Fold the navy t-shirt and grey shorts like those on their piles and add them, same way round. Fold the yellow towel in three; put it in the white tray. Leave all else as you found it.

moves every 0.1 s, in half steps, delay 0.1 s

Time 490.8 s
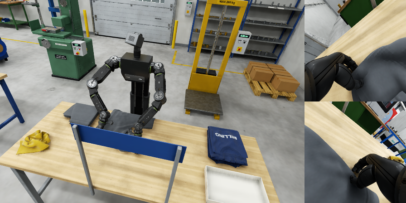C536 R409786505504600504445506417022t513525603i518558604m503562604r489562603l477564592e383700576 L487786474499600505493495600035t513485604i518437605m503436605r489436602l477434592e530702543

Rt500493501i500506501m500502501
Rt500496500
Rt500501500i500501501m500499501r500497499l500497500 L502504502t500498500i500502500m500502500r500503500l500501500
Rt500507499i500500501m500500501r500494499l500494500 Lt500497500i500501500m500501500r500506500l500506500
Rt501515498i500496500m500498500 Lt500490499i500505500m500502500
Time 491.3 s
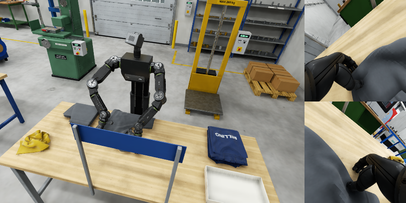C536 R409786505504600504445506417031t513517604i518560605m503561605r489561602l477563592e383700576 L487786475499600505493495600033t513484604i518436605m503439605r489439602l477436592e530702543

Rt502522495i500492498m500496499r500496500l500496500 Lt501482496i500509499m500504499r500504500l500505500
Rt500496500i500501500m500499500r500502500l500502500 Lt502479494i500512498m500506499l500503500
Rt499489502m500501501 Lt501490497i500509498r500503500l500503500
Ri500506502 Lt500500501i500504500m500503500r500505500l500504500
Rt499493501i500506501m500502501 Lt499506503i500499501l500504500
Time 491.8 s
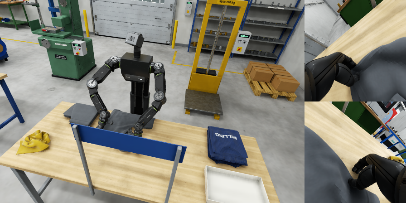C536 R409786505504600504445506417026t513520604i518558605m503559605r489561602l477562592e383700576 L487787475499600506493494600007t514465600i518447603m503445604r489445602l477443592e530702543

Ri500506501 Lt499507503r500504500l500504500
Ri500506501m500502501 L500504502m500501501
Rt500498500i500506501 Lt500504502r500502500l500502500
Lt500504501i500498501
Rt500503500i500501501m500498501r500498500l500497500 Lr500501500l500501500
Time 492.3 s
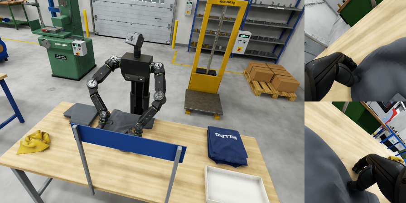C536 R409786506504600504445506417031t512517604i517560605m503560605r489561602l477562592e383700576 L487787475499600506493494600012t513471603i518446604m503446605r489449602l477447592e530702543

Rt501505500i500499500m500499500r500494500l500494500 Lt500505501i500498501m500499501r500499500l500499500
Rt501512498i500495499m500497499 L500504502t499506501i500497501m500497501r500495500l500495500
Rt502519495i500490497m500495498r500495500l500495500 Lt499506501i500496501m500496501r500493500l500494500
Rt502519494i500489497m500494498 Lt500506501i500495501l500494500
Rt499492502i500503501m500501501r500503500l500504500 L502502504t500506501m500495501
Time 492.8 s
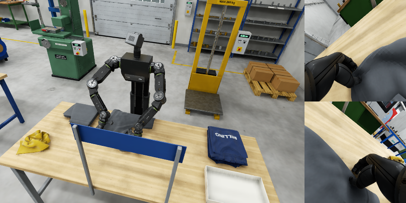C536 R409787506504600505445506417005t514535600i517550603m503555603r489554602l477555592e383701576 L487787474499600506493494600017t513476604i518447604m503445605r489443602l477442592e530702543

R500502502t498489504i500504502m500501502r500501500l500502500 Lt500502501i500496501m500498501r500502500l500502500
Rt499493503m500502502r500497500l500497500 Lt501494499i500501500m500501500r500507500l500507500
Rt501508498i500497500m500499500 Lt501485496i500505499m500504499
Rt500496501i500502501m500500501r500501500l501500500 Lt502479492i500510497m500506498
Rt500498501i500501501m500499501r500499500l501500500 Lt502483494
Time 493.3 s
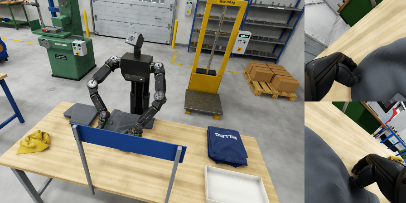C536 R409787505504600505445506417010t513530603i517552604m503554604r489553602l477554592e383701576 L487787475499600506493494600003t514465601i518450604m503448604r489449602l477447592e530702543

Rt500498501m500501501r500497500l500497500 L500502502i500506498m500503499r500501500l500502500
Rt500507499i500498500m500499500 Lm500503500r500502500
Rt501515495i500493498m500496499r501497500l500497500 Lt501491496i499507498l500502500
Rt502518492i500490496m500494498l500498500 L500504502m500504499r500502500
Rt499491502i500502501m500499501r500502500l500502500 Lt501492497l500502500
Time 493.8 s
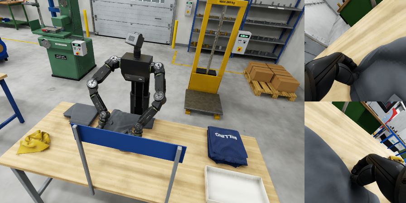C536 R409787506504600505445506417000t514540600i518547603m503550604r490549602l477551592e383701576 L487787475499600506493494600000t514462601i517451604m503450604r489451603l477450592e530702543

Rt499489505i500503502m500501502r500499500l501500500 Lt501491496r500502500
Rt500492503i500504501m500502501r500498500l500498500 L502502502t501490496i500508498m500504499
Rt501508498i500498500m500499500r500496500l500496500
Rt502516493i500492497m500496498r500496500l500496500 L502504502t501489496
Rt502518492i499491497m500495498l500498500 Lt501488495i499509497m501504499r500501500l500501500
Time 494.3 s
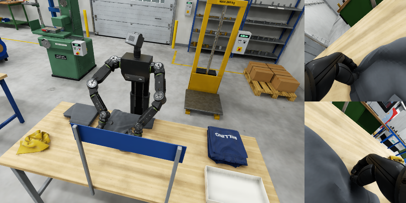C536 R409787506504600505445506417000t513539601i518547604m503548604r490547602l477548592e383701576 L487787475499600506493494600000t514463601i518451604m503451604r489453603l477451592e530702543

R500504502t502512495l500499500
Rt502508497i499494498m500498500 Lm500505499r500502500l500502500
Rt502506497l500499500 L502504502m500505498
Rt502508497i500493498r500499500 Li500510497
Rt503510495i500492497m501498499l500499500 Lt502487495
R500504502t503511495m501497499
Ri499491497r500499500l500499500 Lm500505498
Rm500497499 L500504502t501486494i499511496r500501499l500501500
Rt503511495
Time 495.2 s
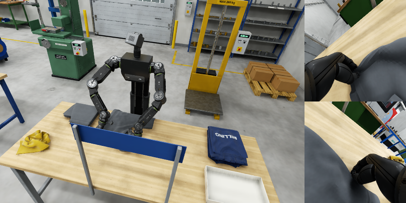C536 R409787505504600504445506417000t512542601i517546604m504545604r490544602l477545592e383701576 L487786475499600506493494600000t513463602i517451605m503451605r489456602l477454592e530702543

Lr500501500
Rm500497499l500499500
Rt503512494r500499500 L502504502
hold
Ri500490496
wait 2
R502498502500500502500 L504496500498500500500
R504490502498498504500t501495504i499498501m500497501r500496500l500495500 L506488501496502500500
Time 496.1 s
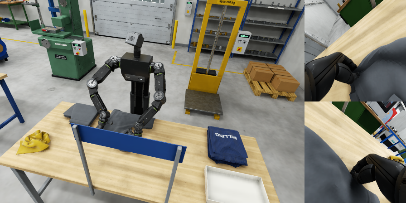C536 R408787506504600504445506417000t512542601i518546604m504545604r490543602l476544592e383701576 L487786475499600506493494600000t513462602i517451605m503451605r489456602l477454592e530702543

R504484502 L506480501m501506498
R502484502t500498502i499496500m500496500 L504480500496502500500
Rt500503500i500493499m500495500r500498500 Lr500501500l500501500
Rm500495500r500499500 Lt502486493
Ri500493498
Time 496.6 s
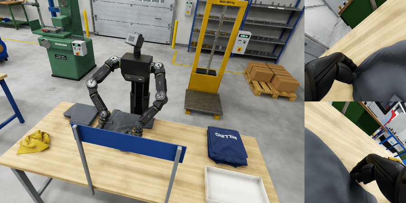C536 R409785506502600503445504416000t512537605i518544606m503541606r490538602l476540592e382700576 L488784474499600503494497600000t514462602i517450605m504452605r489457602l477455592e533700542

Rt501511496i499492497m500495497
Rt502521492i498487495m501493496
Rt503526488i498485493m501492495
Rm501492496
Rt504523489
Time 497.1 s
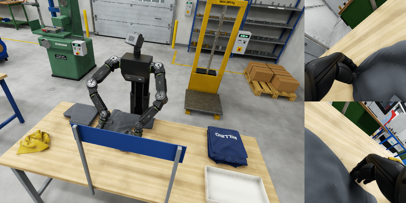C536 R409785505502600504445504416000t510541604i516543606m502540606r490538602l476539592e382700576 L488784474499600503494496600000t514462602i517450605m504452605r489457602l477455592e533700542

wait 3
R500490502t506521490m502493496l500501500
R500480502498502500500t504511495i501492497m502499498r499506501l499504500
R500470502498506502500t503491501i501506500m501509500r499513501l498515501
R500464504498508502500t502493501i501503500m501504500r500503500l499509501
R503466508t501491501i500502500m500504500r501504499l502505500
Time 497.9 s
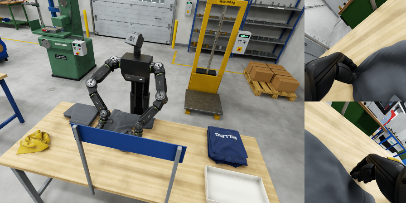C536 R409782505502600503444504417000t511539604i518546606m503545606r489546603l475549593e381698577 L488784474499600503494496600000t514462602i517450605m504452605r489457602l477455592e533700543

R505472512t501489500i500506499m501508499r501507499l501505499
R511482517500502502500t501485500i500512500m501510499r500515500l501508499
R512490519t500483500i500516500m501513500r500517500l500511500
R511494517t500482500i500518500m500515501r500517500l500516500
Rt500486500i500514500m500514501r500513500l500513500
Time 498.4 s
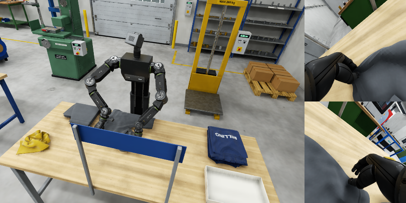C536 R410778508501600502442502419028t513518605i518561606m504558605r489562602l476560592e379697577 L488784474499600503494496600000t514462602i517450605m504452605r489457602l477455592e533700543

Rm500511500l501508500
Ri500503500l501504500
Rl501503500
hold
hold
